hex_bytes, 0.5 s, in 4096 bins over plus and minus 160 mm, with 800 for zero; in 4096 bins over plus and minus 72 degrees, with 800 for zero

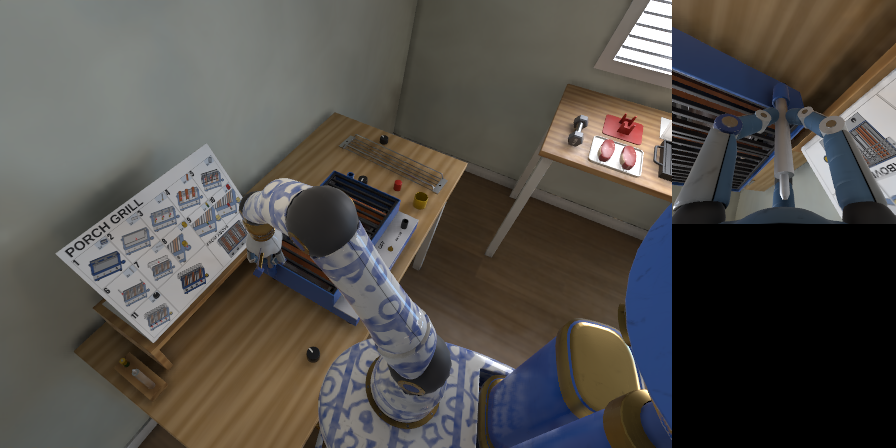R -158 840 564, -3 99 16, -85 -11 52, 11, tips 0 -15 146, 10 5 146, -13 6 146. Base. Camera 1020, 2 77 63, 100 -3 0

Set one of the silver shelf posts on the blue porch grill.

80A7F084880C8097F3FFF800800800800800800800800800800800800
